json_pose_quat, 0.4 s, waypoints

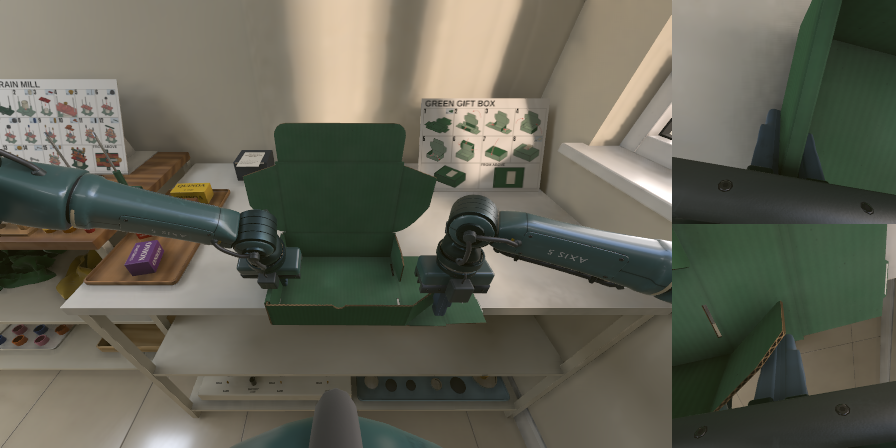R 402 -199 40, -3 -1 -100, -2 -100 2, 0. L 483 123 22, 33 1 -94, 0 -100 -1, 9. Base. Head 0 39. Camera 114 0 480, 78 0 -63, 0 -100 0
{"right": {"position": [0.402, -0.199, 0.040], "rotation": [0.008, 1.000, -0.009, -0.013], "gripper": 0.000}, "left": {"position": [0.483, 0.123, 0.022], "rotation": [0.004, -0.985, 0.003, -0.170], "gripper": 0.009}, "base": [0.000, 0.000, 0.000], "head": [-0.001, 0.681]}

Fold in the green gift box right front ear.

{"right": {"position": [0.453, -0.142, 0.044], "rotation": [0.008, 0.999, -0.009, -0.031]}, "left": {"position": [0.485, 0.124, 0.016], "rotation": [0.006, -0.984, 0.006, -0.180], "gripper": 0.000}, "head": [-0.002, 0.681]}
